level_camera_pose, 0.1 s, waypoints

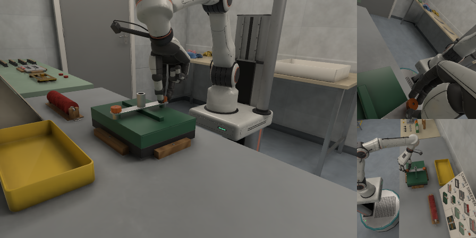R -42 209 768, 1 100 -1, 27 1 96, 21, tips 22 44 176, 34 87 178, 8 85 178, -14 58 85, -30 58 76. Camera 1145, 1 35 93, 100 -4 0
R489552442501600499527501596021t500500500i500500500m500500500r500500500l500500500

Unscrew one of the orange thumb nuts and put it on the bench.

R490552442500600500477500597006t500512497i499494498m500496498r499501497l500501497
